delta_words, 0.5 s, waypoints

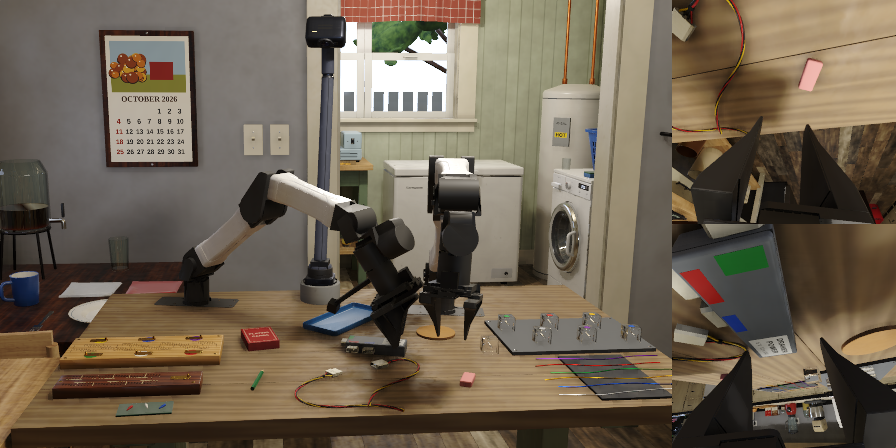R 123 506 1419, 52 84 -13, 20 3 98, 75. L 208 435 1245, -8 98 -17, 95 2 -31, 45. Camera 537, 0 19 98, 100 0 0

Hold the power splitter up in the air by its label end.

R left 4 down 16 near 4 tipaway 1 cw 1 tipright 1 L right 0
